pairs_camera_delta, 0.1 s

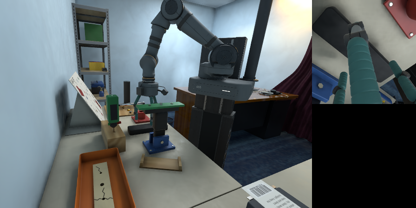R -46 82 806, -4 96 28, -39 -27 88, 104. Base. Camera 1169, 5 -96 -28

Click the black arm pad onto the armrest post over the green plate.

position x=+0 y=+1 z=+0 rotation rx=+0.0 ry=+0.2 rz=+0.0 | base forward=+0 left=+0 turn_left=+0.0
